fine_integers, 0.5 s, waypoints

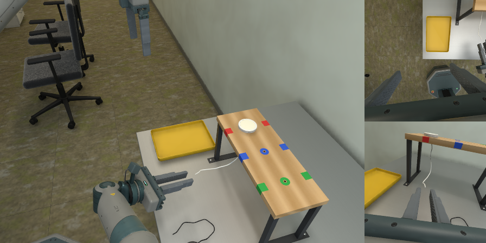R 670 -139 107, 93 10 -34, 10 -99 0, 24. L 669 215 417, 0 0 -100, 0 -100 0, 128. Camera 450 -596 807, 31 68 -67, 91 -42 -1
67001,-13931,10715,-25208,-1243,-17637,2350,66862,21518,41653,-31409,-23,34,12800

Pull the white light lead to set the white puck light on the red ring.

66045,-13980,11839,-25220,-1244,-17619,7323,66854,21515,41663,-31410,-21,16,12800
